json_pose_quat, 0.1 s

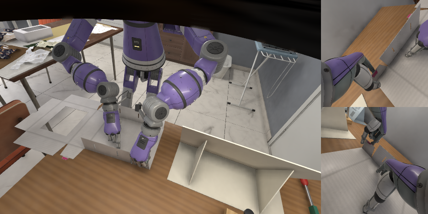R 466 59 11, -4 9 -100, 94 35 -1, 73, tips 15 -13 122, 15 107 123, 6 43 75, -10 40 66. L 555 202 52, -18 17 -97, -91 34 23, 14, tips 15 -26 125, 15 -68 126, 6 -44 74, -10 -40 66. Base. Camera 874 281 607, -75 -10 -66, -21 97 10
{"right": {"position": [0.466, 0.059, 0.011], "rotation": [0.042, -0.568, -0.822, -0.025], "gripper": 0.073, "thumb": [0.015, -0.013, 0.122], "index": [0.015, 0.107, 0.123], "middle": [0.006, 0.043, 0.075], "ring": [-0.010, 0.040, 0.066]}, "left": {"position": [0.555, 0.202, 0.052], "rotation": [0.025, 0.563, -0.817, -0.124], "gripper": 0.014, "thumb": [0.015, -0.026, 0.125], "index": [0.015, -0.068, 0.126], "middle": [0.006, -0.044, 0.074], "ring": [-0.010, -0.040, 0.066]}, "base": [0.000, 0.000, 0.000]}

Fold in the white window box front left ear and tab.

{"right": {"position": [0.463, 0.058, -0.005], "rotation": [0.039, -0.569, -0.821, -0.028], "gripper": 0.070, "thumb": [0.019, -0.008, 0.123], "index": [0.017, 0.114, 0.120]}, "left": {"position": [0.528, 0.203, 0.046], "rotation": [0.022, 0.564, -0.818, -0.110], "thumb": [0.015, -0.025, 0.125], "index": [0.015, -0.067, 0.125]}}
